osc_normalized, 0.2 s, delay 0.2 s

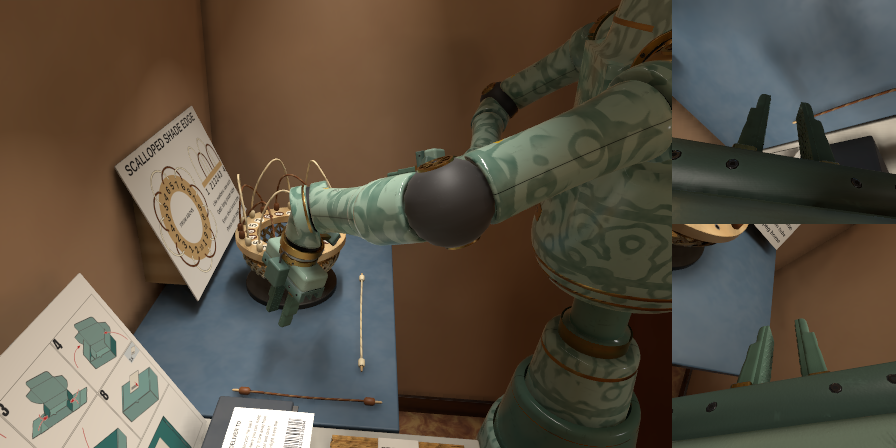R 439 -172 198, 89 -26 -39, 27 -39 88, 24. L 544 252 110, 28 3 -96, -81 55 -22, 28. Base. Camera 250 920 651, 25 -85 -46, -95 -30 3

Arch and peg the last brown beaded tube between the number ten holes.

[-0.004, -0.018, 0.002, -0.029, -0.023, -0.014, 0.57, -0.022, 0.076, -0.046, 0.170, -0.092, -0.096, 0.49, 0.000, 0.000, 0.000]
